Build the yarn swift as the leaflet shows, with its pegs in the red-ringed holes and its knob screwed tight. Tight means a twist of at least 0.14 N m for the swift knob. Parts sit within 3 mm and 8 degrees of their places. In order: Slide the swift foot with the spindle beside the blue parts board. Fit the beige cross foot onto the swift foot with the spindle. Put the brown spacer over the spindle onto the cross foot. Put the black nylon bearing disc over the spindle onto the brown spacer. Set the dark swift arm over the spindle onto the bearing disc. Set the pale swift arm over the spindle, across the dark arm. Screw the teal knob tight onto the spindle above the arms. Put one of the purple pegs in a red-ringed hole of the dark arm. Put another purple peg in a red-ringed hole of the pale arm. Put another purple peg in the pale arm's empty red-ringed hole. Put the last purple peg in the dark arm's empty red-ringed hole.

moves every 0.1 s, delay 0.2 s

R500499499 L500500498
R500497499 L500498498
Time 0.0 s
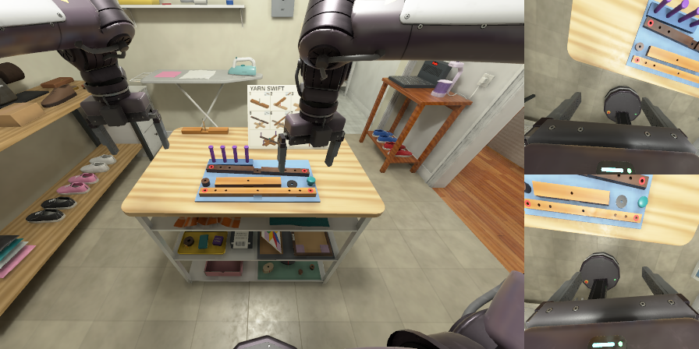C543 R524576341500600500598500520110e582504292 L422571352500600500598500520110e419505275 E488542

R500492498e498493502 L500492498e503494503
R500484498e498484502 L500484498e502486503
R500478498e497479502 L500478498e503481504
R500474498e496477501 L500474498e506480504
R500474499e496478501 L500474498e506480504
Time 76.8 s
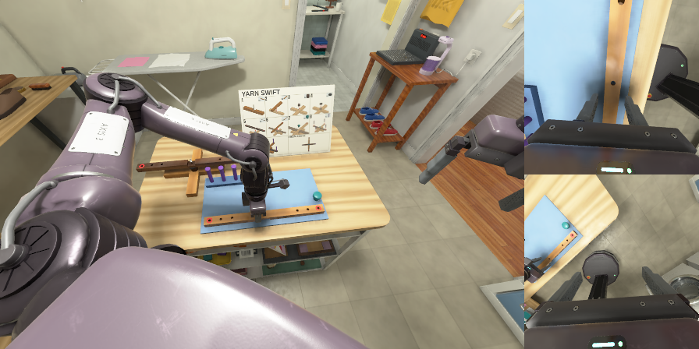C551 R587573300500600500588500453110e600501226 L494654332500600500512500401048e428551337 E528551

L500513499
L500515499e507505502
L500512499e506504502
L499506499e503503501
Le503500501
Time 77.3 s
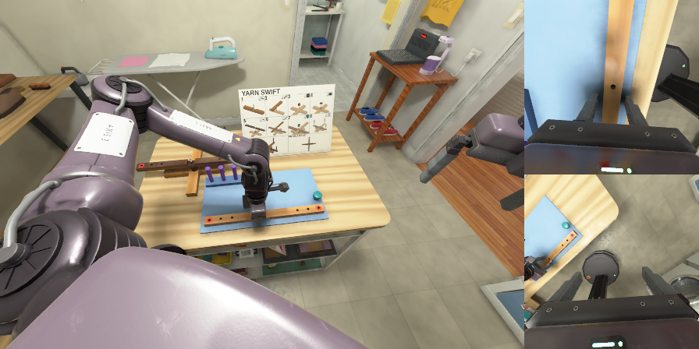C551 R587572300500600500588500453110e600501226 L494659332500600500512500401048e430552337 E528551

hold
L500499499501500500460
L500499499501500500460
L500499499500500500460
hold
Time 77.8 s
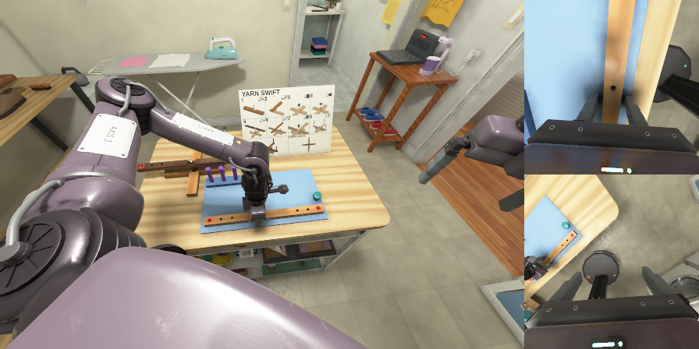C551 R587573300500600500588500453110e600501226 L494661332500600500512500401048e430553338 E528551

hold
L499500499500500500460
hold
hold
hold
hold
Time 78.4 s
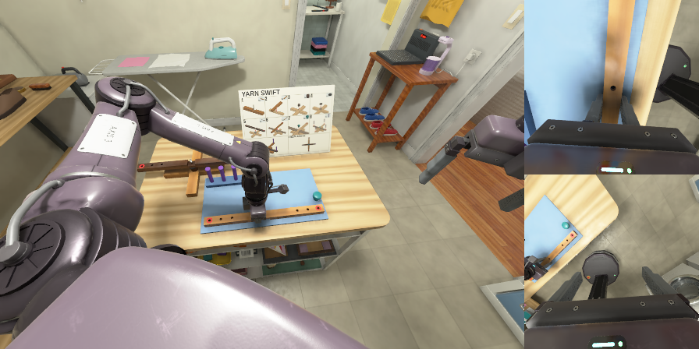C551 R587573300500600500588500453110e600501226 L494661332500600500512500401030e430553338 E528551

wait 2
L498488500
L495476503
L488468511
L477465519
L470466525
L466470529
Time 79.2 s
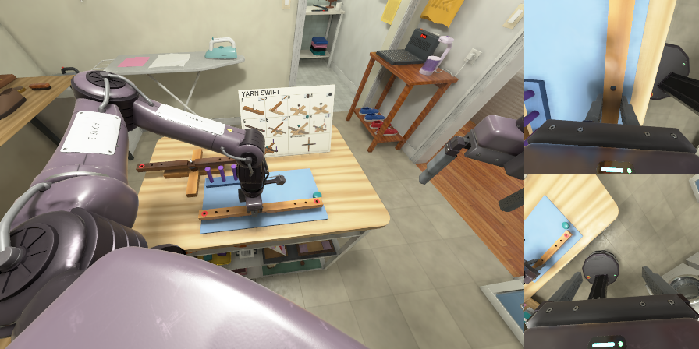C551 R587573300500600500588500453110e600501226 L489651335500600500512500401030e425550336 E528551

L465472531500502500500e473492483
L466473530500504500500e477493484
L472478525501509500500
L477484519501515501500
L481488516500518501500
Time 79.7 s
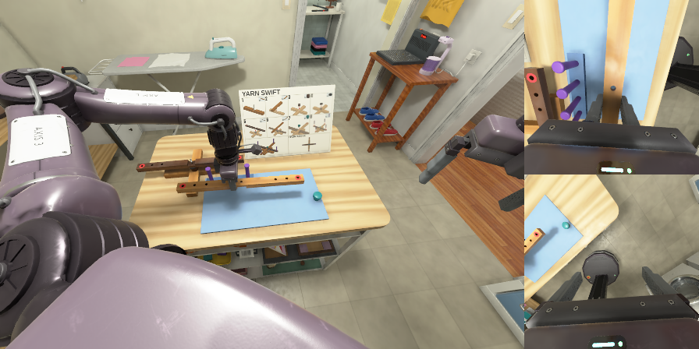C551 R587573300500600500588500453110e600501226 L472635352501600500507500400030e407545326 E528551

L482490515500519500500
L482492515501518500500
L482493515501518500500
L482494515500518500500
L481495515500518500500
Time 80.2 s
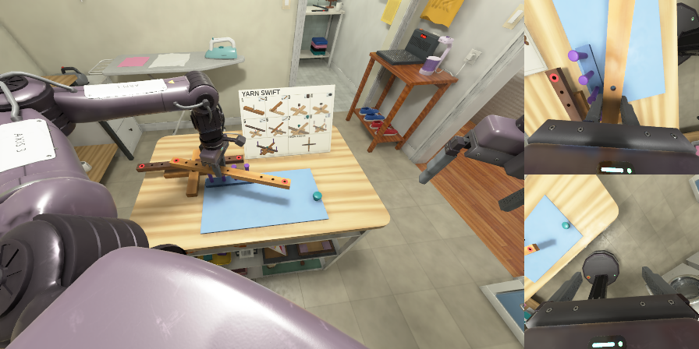C551 R587573300500600500588500453110e600501226 L461630361500600500472500404030e402545321 E528551

L481496516500518500500
L482498516501518500500
L482499515501519500500e501496500
L481500515501519500500
L482501516500518500500
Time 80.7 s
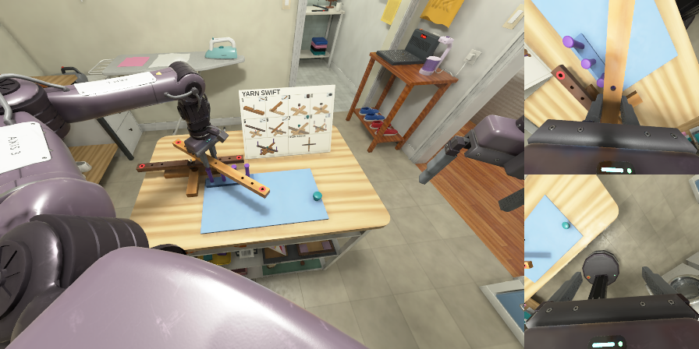C551 R587573300500600500588500453110e600501225 L450629371500600500440500420030e400546320 E528551

L482503515500518501500
L482503515501518501500
L482504515501518500500
L482504515500518500500
L482504514500518500500
